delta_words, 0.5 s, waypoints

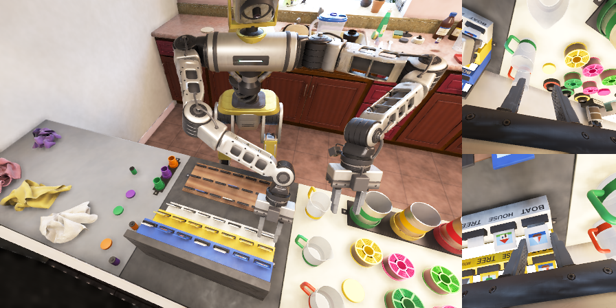R 92 657 226, -18 84 -52, 95 0 -32, 38. L 288 529 250, -3 87 -49, 100 0 -7, 46. Base. Camera 714, -2 76 65, 100 3 0

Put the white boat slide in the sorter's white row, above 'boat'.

R right 1 down 11 away 3 tipaway 0 close 3 L right 0 B500500500
